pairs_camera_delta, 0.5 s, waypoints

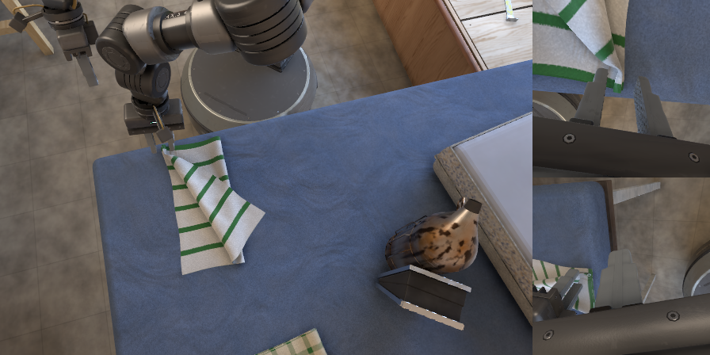R -374 -210 788, 3 70 71, -41 -64 65, 0. L -234 -71 828, -8 54 84, -97 14 -18, 28. Camera 803, 4 -34 -94

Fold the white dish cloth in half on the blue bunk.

R: position x=+38 y=+31 z=+6 grip=+1 | L: position x=+87 y=+39 z=-53 rotation rx=+1.9 ry=-4.5 rz=-15.8
